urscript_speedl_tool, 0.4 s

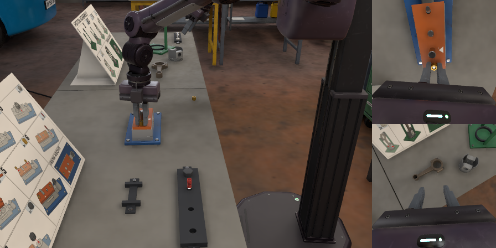R 6 376 1620, -50 84 22, 40 0 92, 45. L -133 503 992, 0 100 0, 99 0 -13, 13. Base. Camera 576, 0 46 89, 100 0 0

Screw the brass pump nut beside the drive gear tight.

speedl(in_tool([0.000, 0.000, 0.000, 0.00, 0.00, 0.00]), a=5) # right
rq_move(151) # right
speedl(in_tool([0.000, 0.000, 0.001, 0.00, 0.00, -0.01]), a=5) # left
rq_move(192) # left
set_base([0.000, 0.000, 0.000])
